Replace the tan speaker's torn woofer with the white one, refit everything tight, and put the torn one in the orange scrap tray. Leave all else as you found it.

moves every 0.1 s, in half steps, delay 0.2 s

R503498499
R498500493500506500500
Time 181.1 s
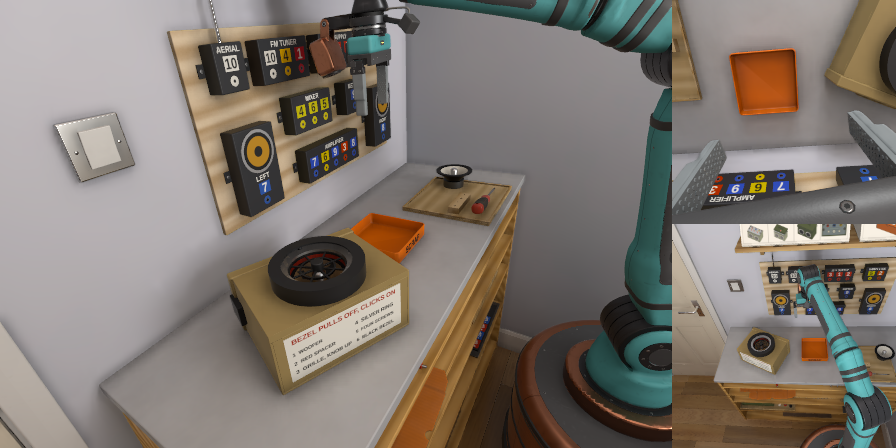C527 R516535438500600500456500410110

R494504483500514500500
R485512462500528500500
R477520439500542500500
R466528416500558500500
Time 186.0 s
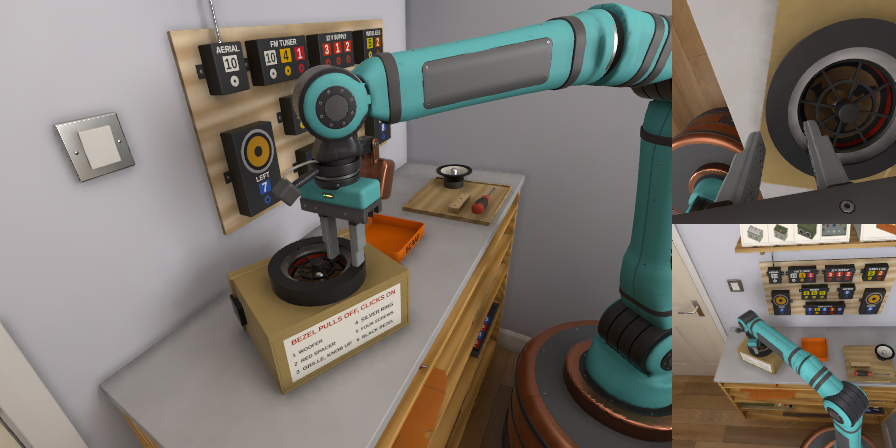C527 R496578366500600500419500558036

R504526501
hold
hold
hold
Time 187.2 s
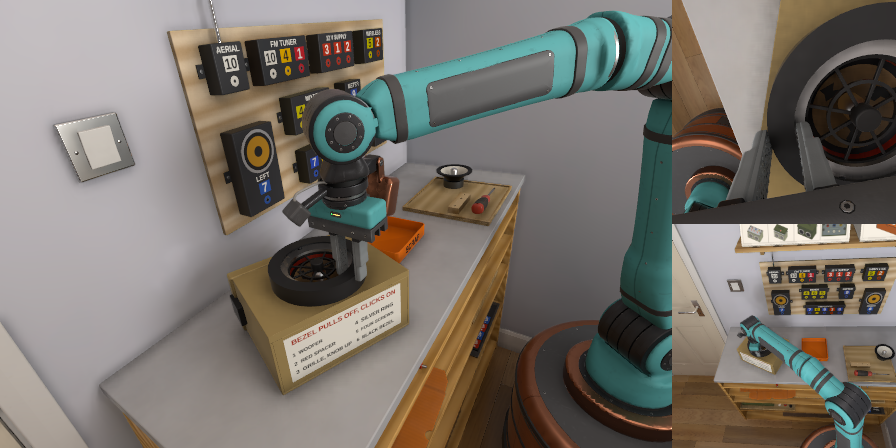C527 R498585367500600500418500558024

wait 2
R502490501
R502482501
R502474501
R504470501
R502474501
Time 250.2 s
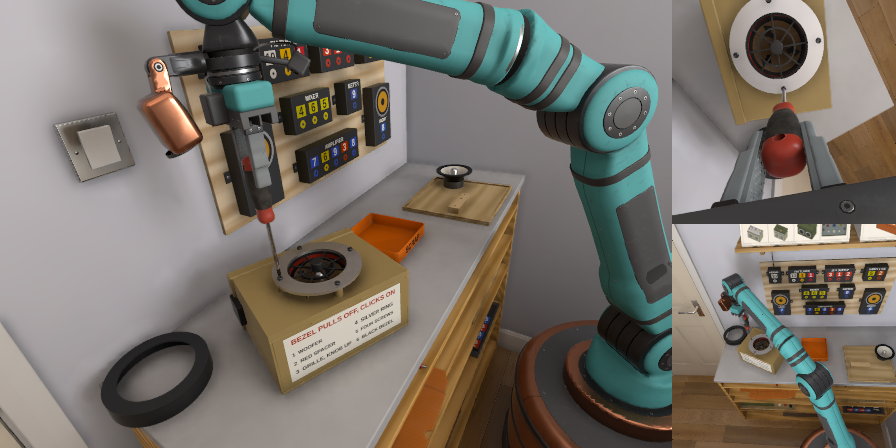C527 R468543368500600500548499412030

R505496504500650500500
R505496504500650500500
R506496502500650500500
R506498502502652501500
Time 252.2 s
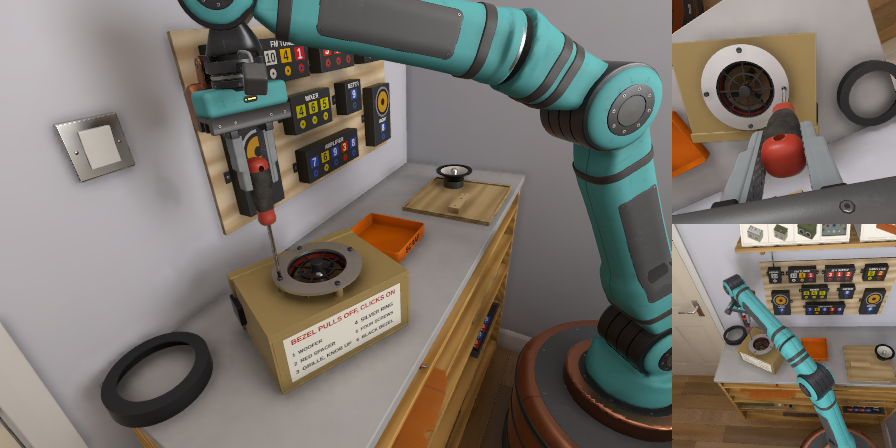C527 R468544368500600500431500428030

R503502499500348500500
R503502499498348499500
R503502499499346497500
R503502499501346498500
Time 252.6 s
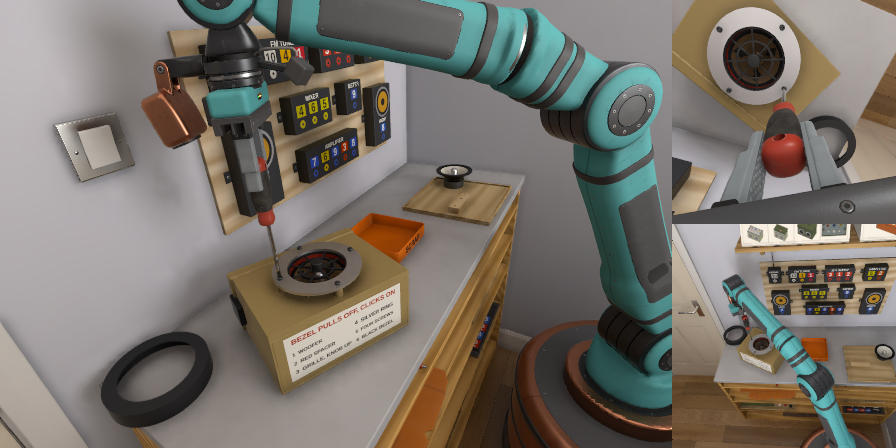C527 R468544368499600500506500400030

R504502500500348500500
R504502500500348500500
R504502500501348498500
R504502500501348498500
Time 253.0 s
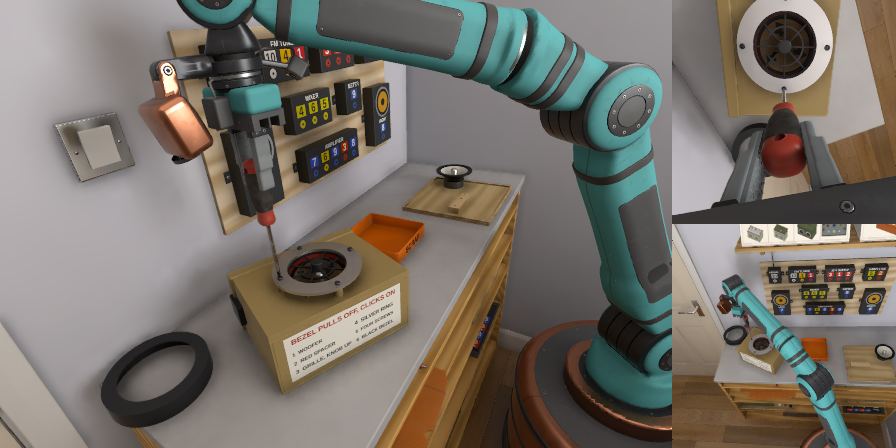C527 R468544368500600500578500437030

R504502500501348498500
R506502502501348498500
R506502502500346500500
R506502502500346500500
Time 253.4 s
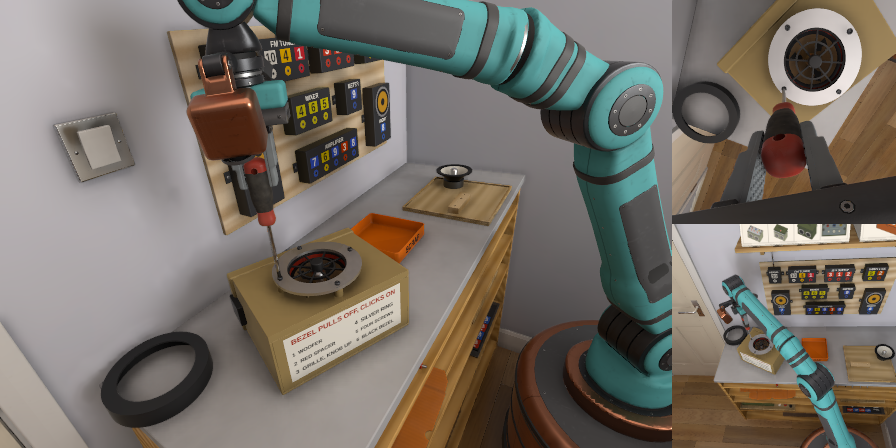C527 R469544367500600500599500514030

R506502502501348498500
R504502501501376498500
R502502501501422498500
hold
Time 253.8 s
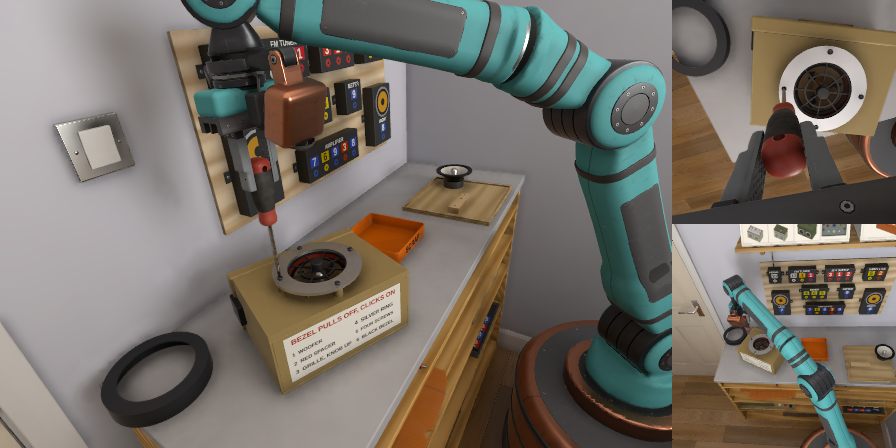C527 R469544368500600500550500587030

R504502501500484500500
R504502501
hold
hold
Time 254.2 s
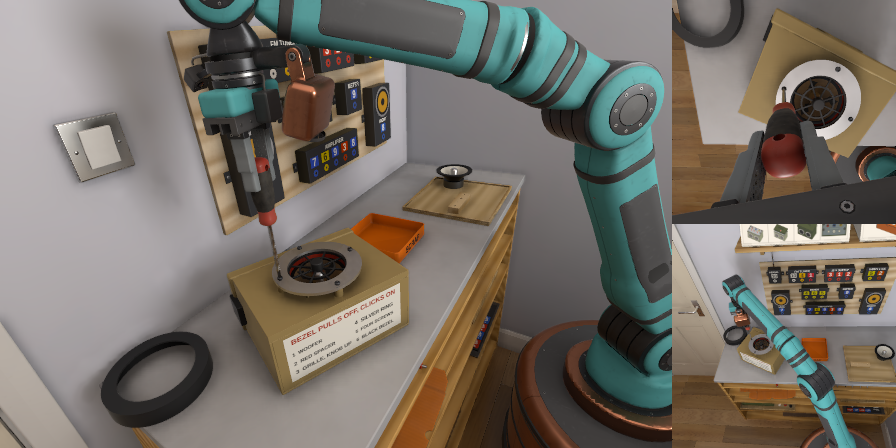C527 R469544368500600500535500594030

hold
R502496501501496498500
R502490501501492498500
R502484501
R504478500500502500500
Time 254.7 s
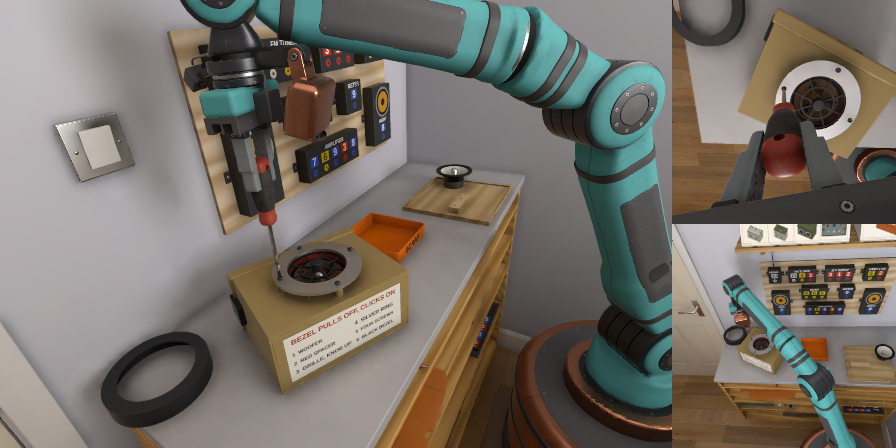C527 R469544368500600500534500594030

R504476500499544502500
R502478501499590502500
R502484507500626500500
R503488514500642500500
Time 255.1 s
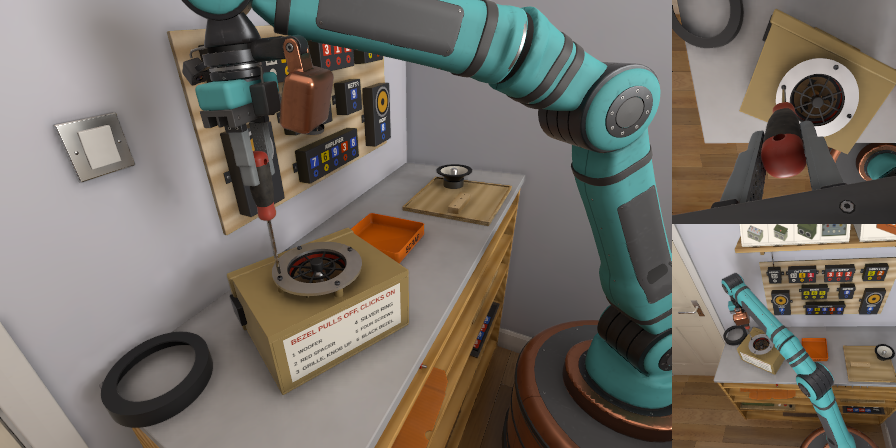C527 R469541368500600500549500587030

R507492526500650500500
R511492539500654500500
R513494548500656500500
R514496557500658500500
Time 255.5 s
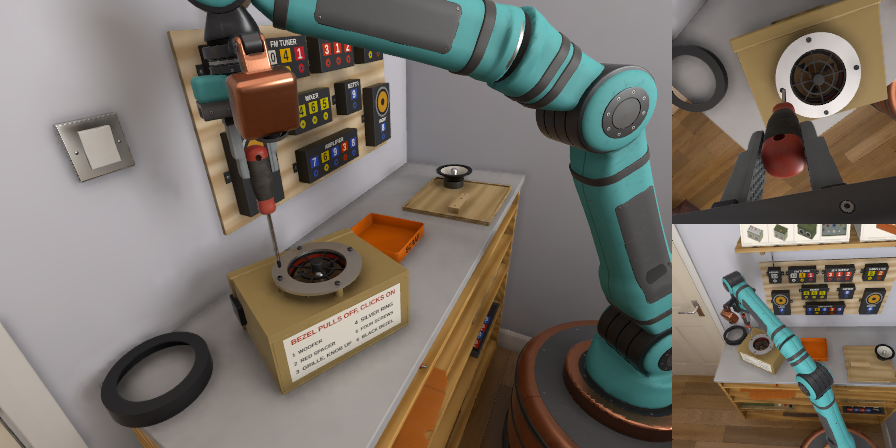C527 R469540370500600500594500535030

R515498560502658501500
R516500562502658501500
R516502562502658501500
R517504560501658503500
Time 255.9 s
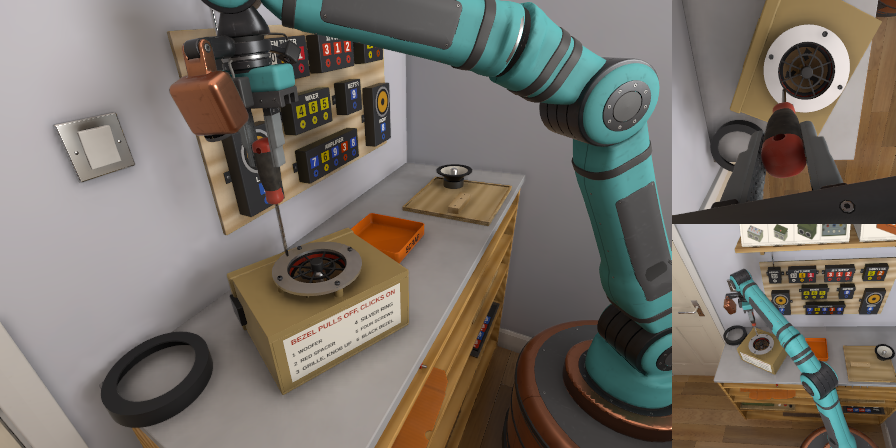C527 R471540379501600500587499452030

R517502554501656503500
R516504547500654500500
R512506535500652500500
R508508524500652500500
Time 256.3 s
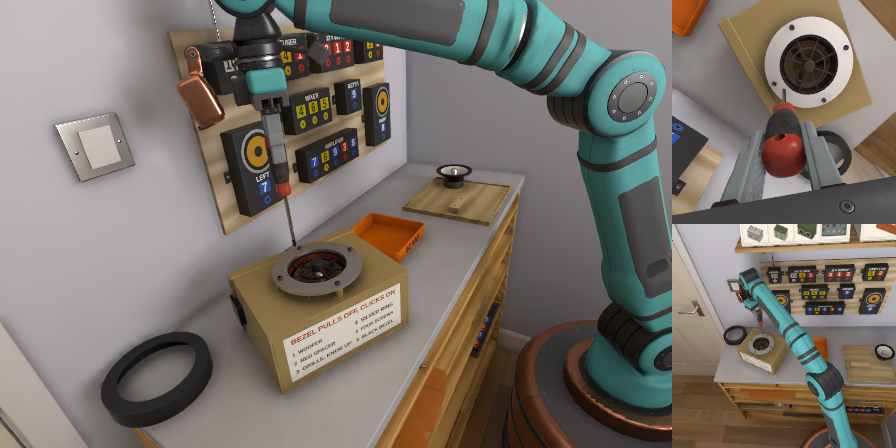C527 R473541388500600500520500402030

R508506514502652501500
R508506507502650501500
R507508503500626500500
R506512502500582500500
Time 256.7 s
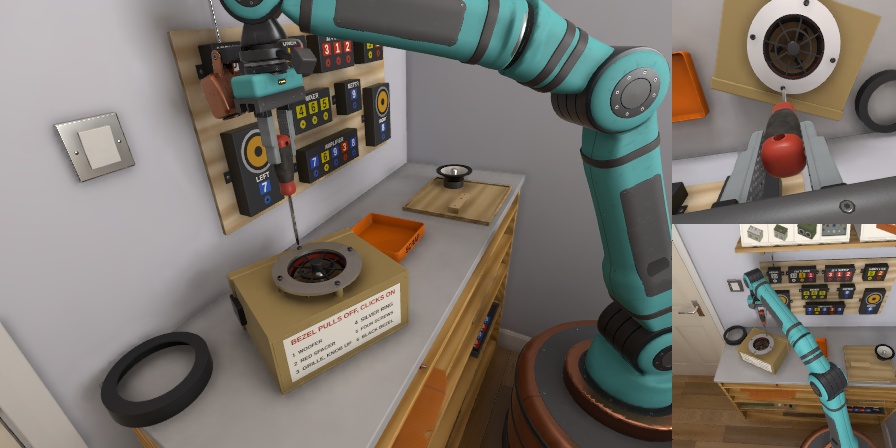C527 R474543392500600500440500420030

R502512501500516500500
R502508501500446500500
R501502498500396500500
R500502500500368500500
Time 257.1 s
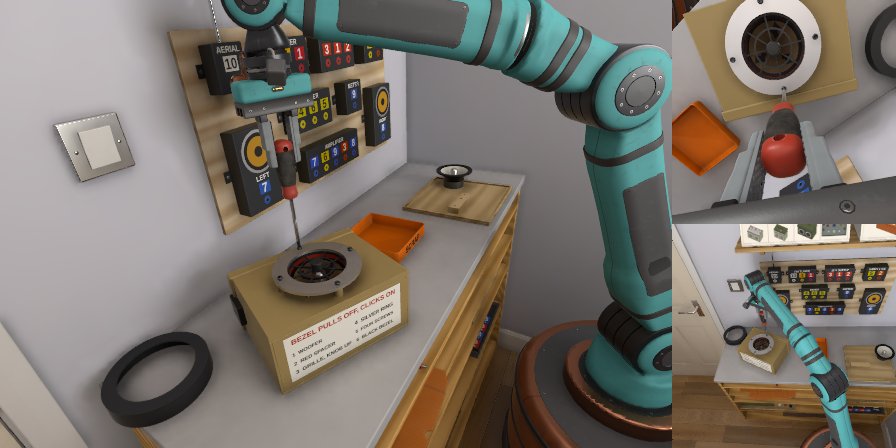C527 R474545392500600500414500448030

R501502498500356500500
R501502498498352499500
R501502498498350499500
R501502498498348499500
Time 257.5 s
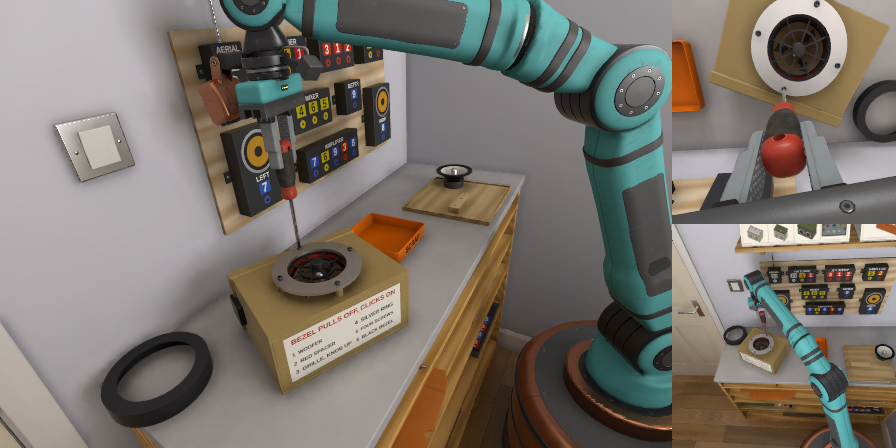C527 R474545391500600500477500403030

R503502499498348499500
R503502499500348500500
R503502497500350500500
R503502497500350500500
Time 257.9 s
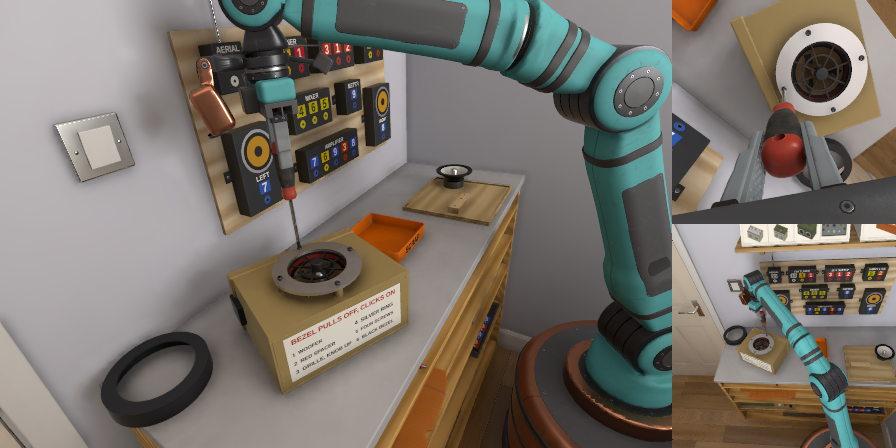C527 R474545391500600500547500412030

R503502499498350499500
R504502500498350499500
R504502500498348499500
R504502500500348500500
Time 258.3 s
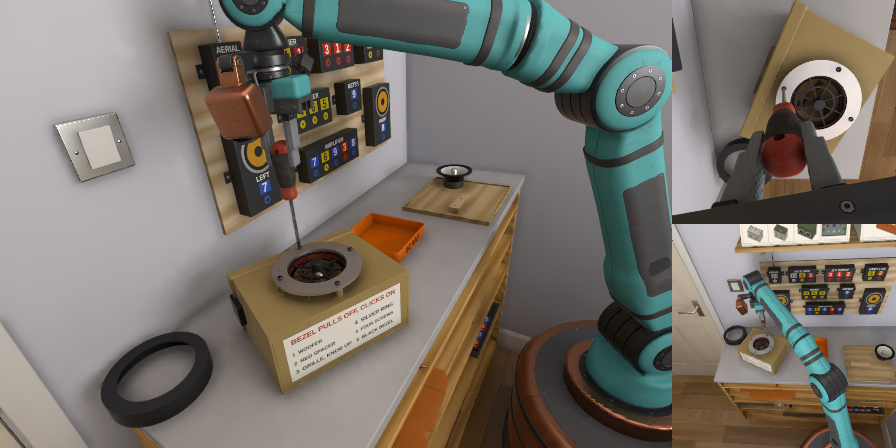C527 R474545391500600501596500474030

R504502500500348500500
R504502501498350499500
R505502504498350499500
R503502503498378499500
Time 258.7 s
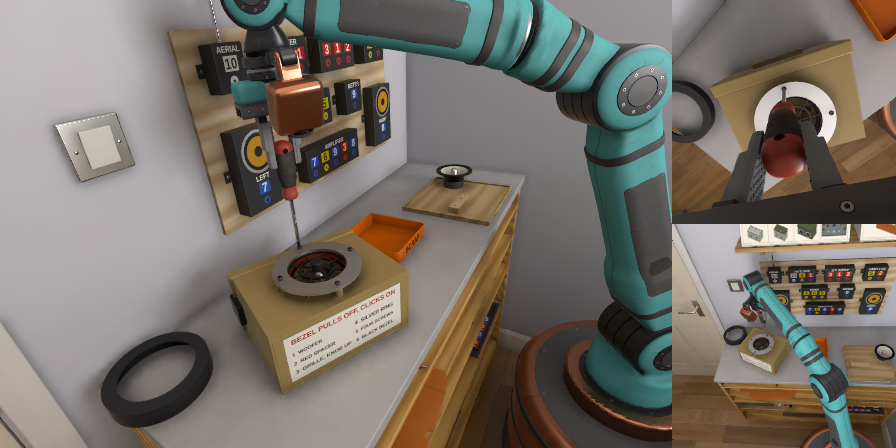C527 R475545391500600501585500553030

R504502501500422500500
R503502499500462500500
hold
hold
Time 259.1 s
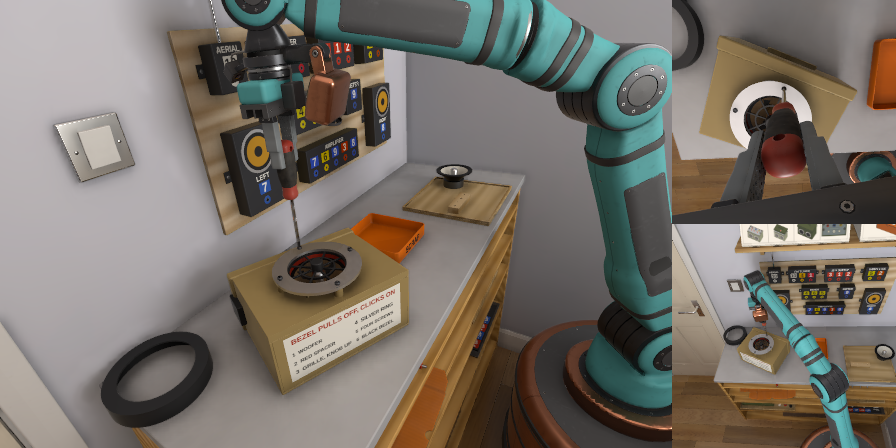C527 R475545391500600500540500592030

hold
R502500501
R502494501
R503488503498506499500
R504486501498546499500
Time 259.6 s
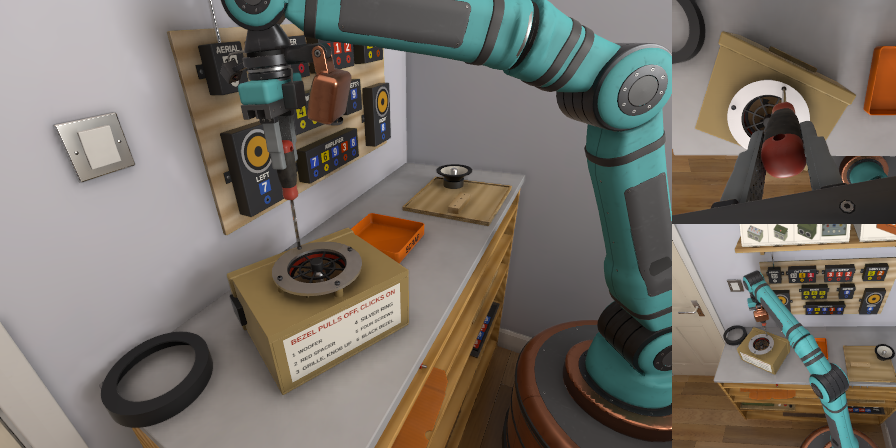C527 R475545391500600501536499593030

R504488501499590502500
R502492501499626502500
R500496500500640500500
R500496500500646500500
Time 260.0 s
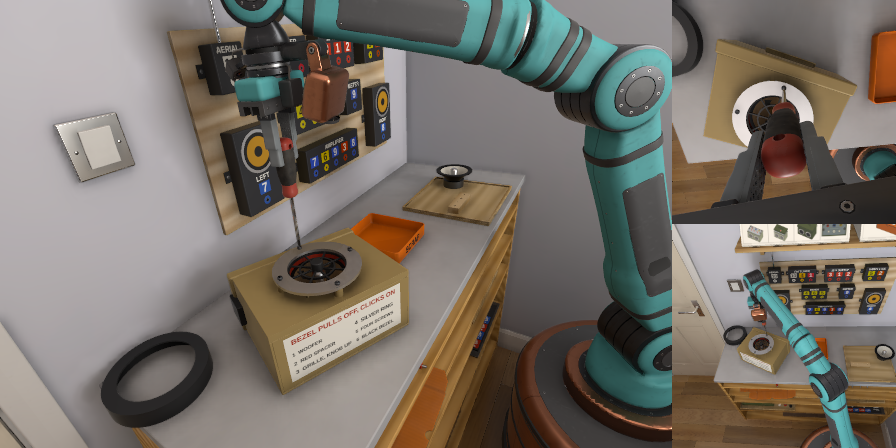C527 R475544391500600500554500584030

R500496500500648500500
R502496501500650500500
R501496503499650502500
R501496503499650502500
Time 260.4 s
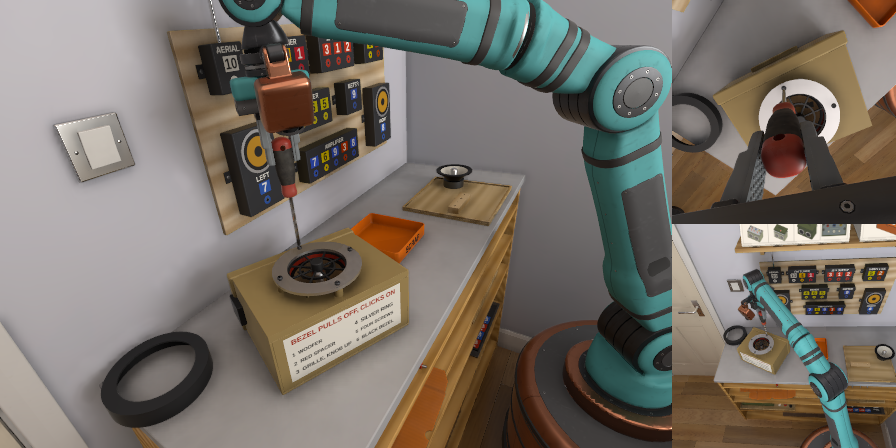C527 R474544391501600500598499522030

R501496503500650500500
R501496503500650500500
R503498503500650500500
R503498503502650501500
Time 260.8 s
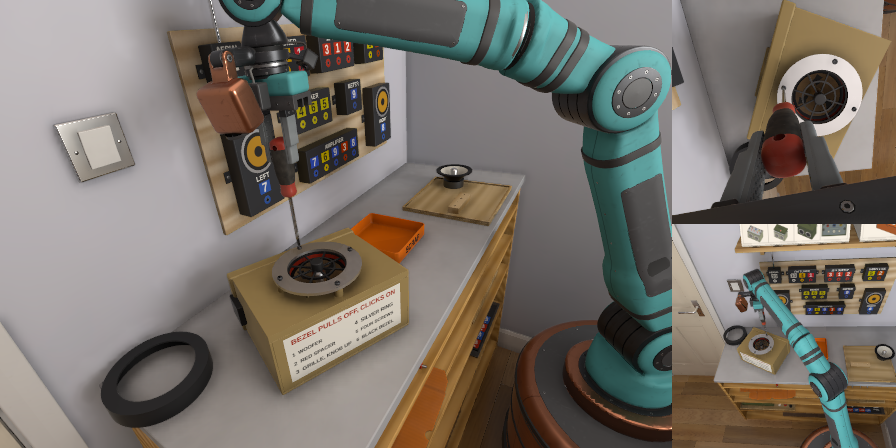C527 R474543391500600500582500443030

R505496504502650501500
R503496503500650500500
R503498503500652500500
R503498503500652500500
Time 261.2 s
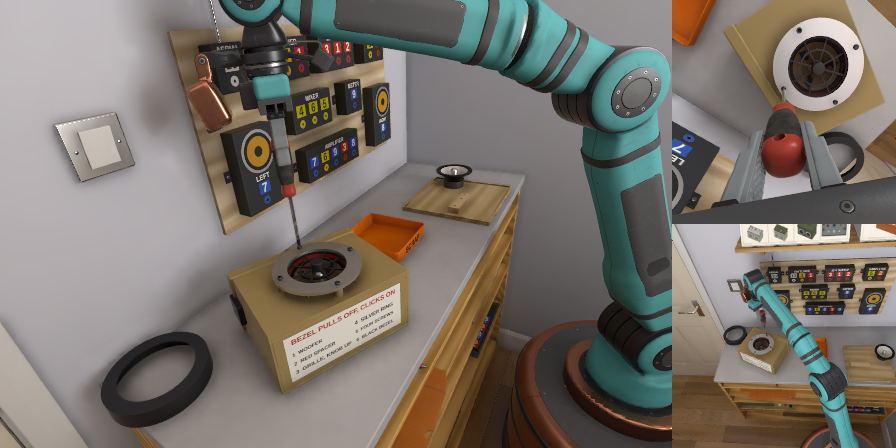C527 R474544391500600500514500401030

R506498502502650501500
R506496502502650501500
R506496500500650500500
R506496500500650500500
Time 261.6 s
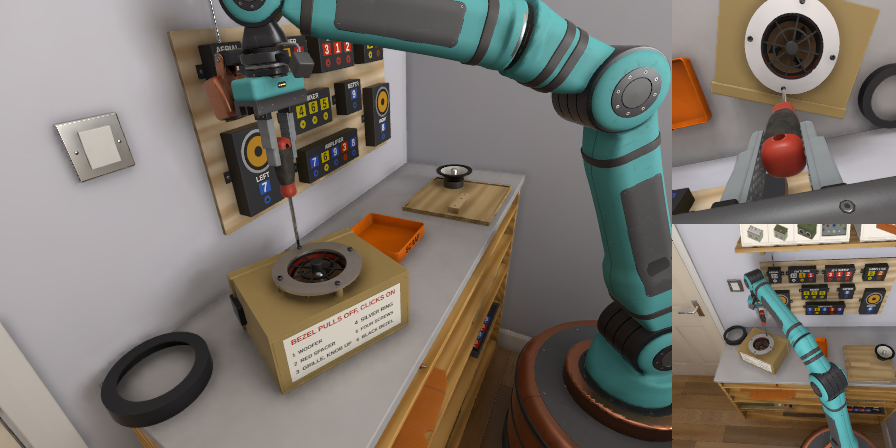C527 R474544392500600500436500423030

R506496500500650500500
R506498500500646500500
R504502500500610500500
R504508501500560500500
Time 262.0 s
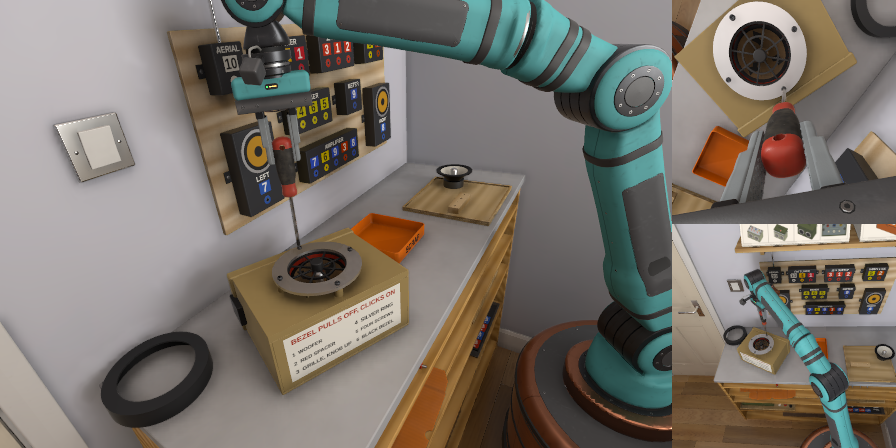C527 R475544392500600500400500495030

R502508501500486500500
R501506503500424500500
R499502502500380500500
R499502502500360500500
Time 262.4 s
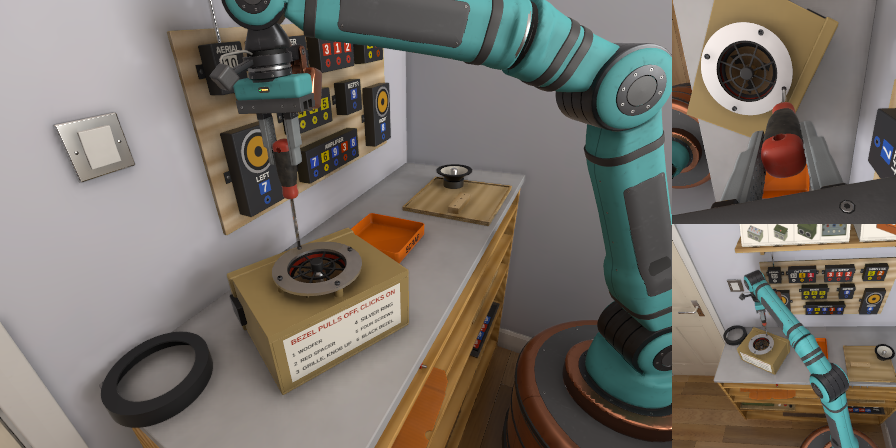C527 R475545392500600500405500532030

R499502502500352500500
R500502500500348500500
R500502500500348500500
R500502500500348500500
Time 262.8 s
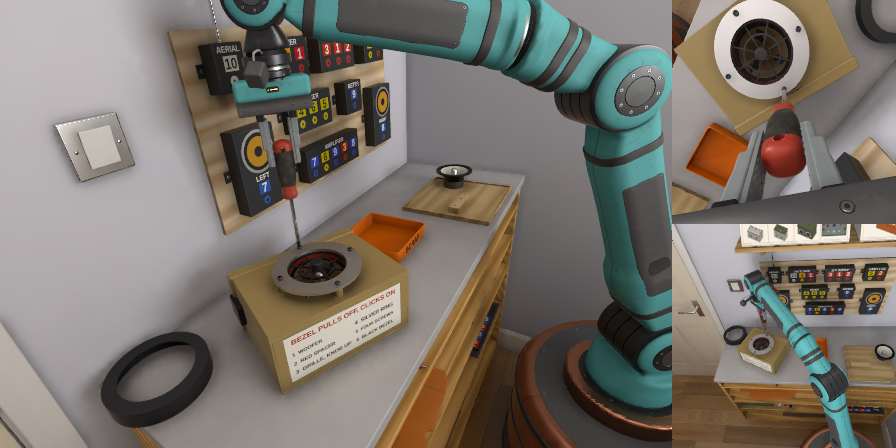C527 R474545392500600500409500459030

R501502498498348499500
R501502498498348499500
R503502499498348499500
R503502499498348499500
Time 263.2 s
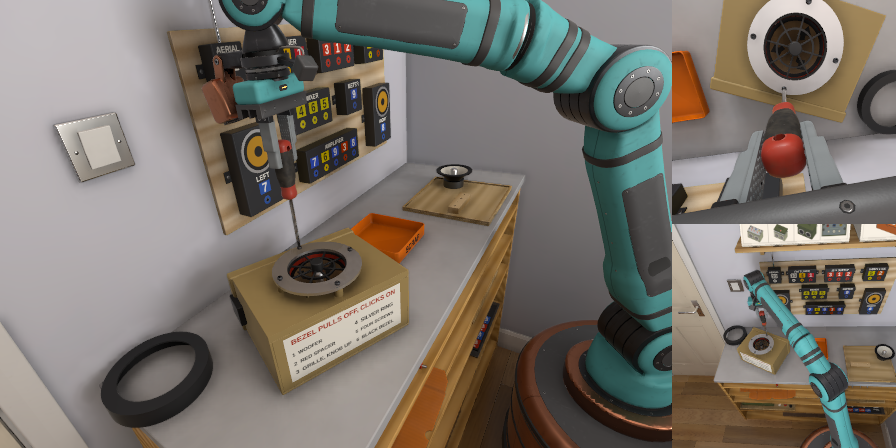C527 R474545391500600501458500409030

R503502499498348499500
R503502499498346499500
R504502500498346499500
R504502500498348499500
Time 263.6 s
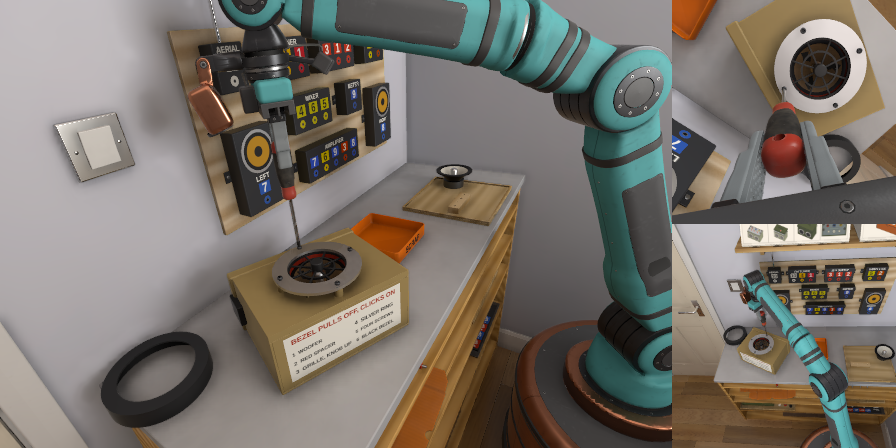C527 R474545391500600500539500408030

R504502500500348500500
R504502500500348500500
R504502500500348500500
R506502502500348500500
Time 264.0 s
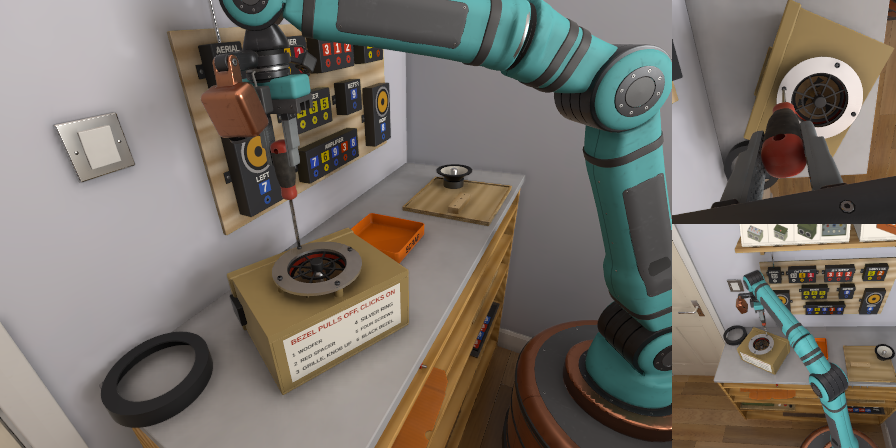C527 R474545391500600500594500466030

R506502502500348500500
R506502502501348498500
R504502501501350498500
R504502501501384498500
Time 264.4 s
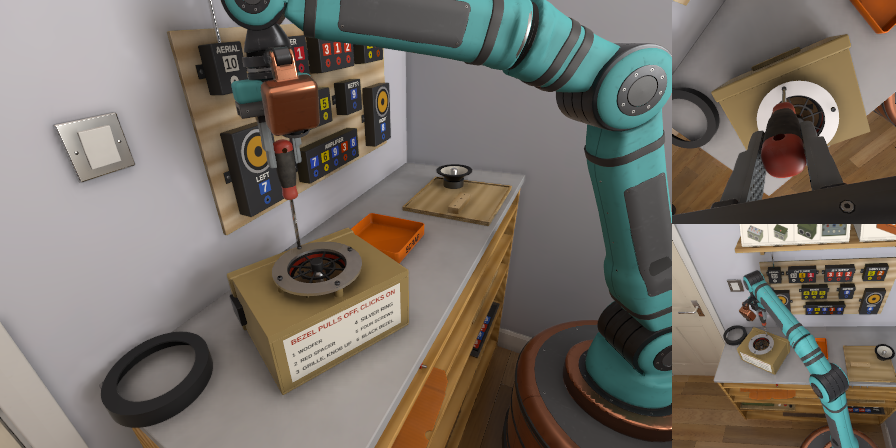C527 R475545391500600500588500547030

hold
R504502501500468500500
hold
hold
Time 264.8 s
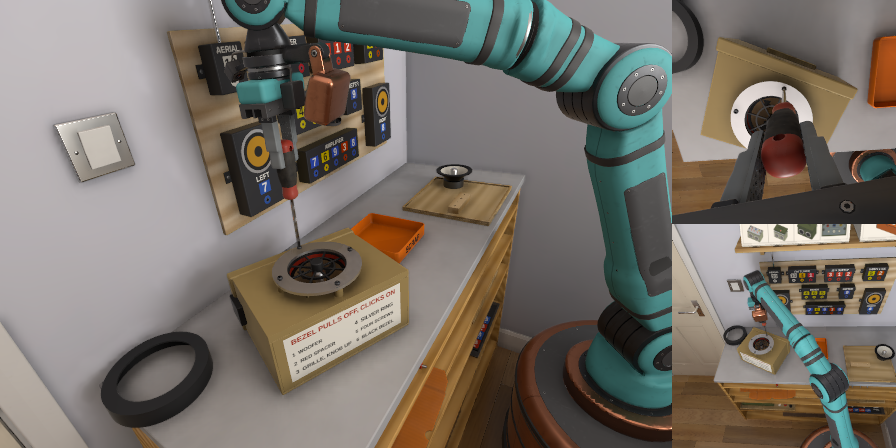C527 R475545391500600500541500591030

hold
R501494503
R501488503500506500500
R502486501500544500500
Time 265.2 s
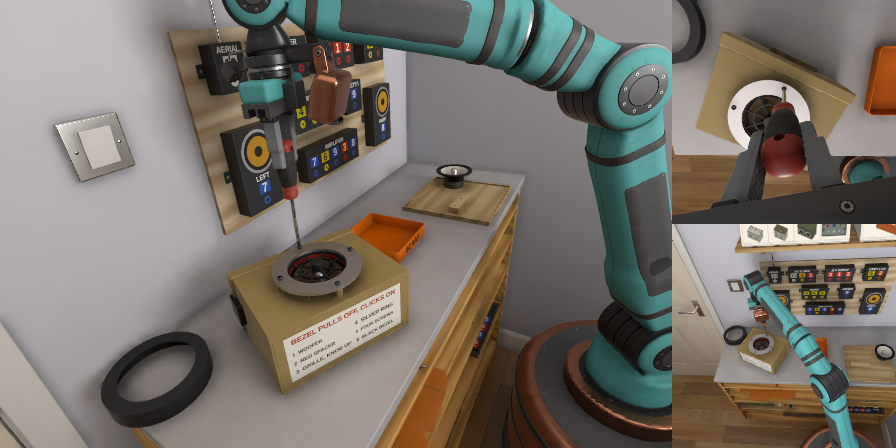C527 R475545391500600500536500593030

R502488501500590500500
R503492499500626500500
R502496501500642500500
R502496501499646502500
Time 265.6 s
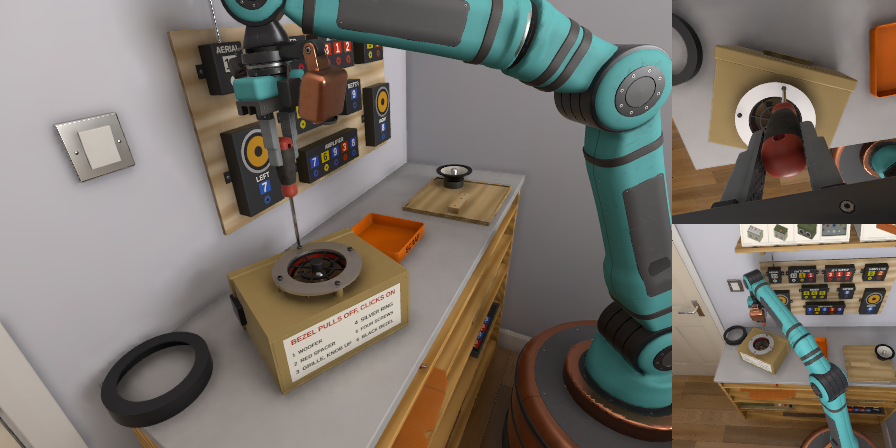C527 R475543391500600500561500580030

R502496501499648502500
R502496501499650502500
R499496502500650500500
R499496502500650500500
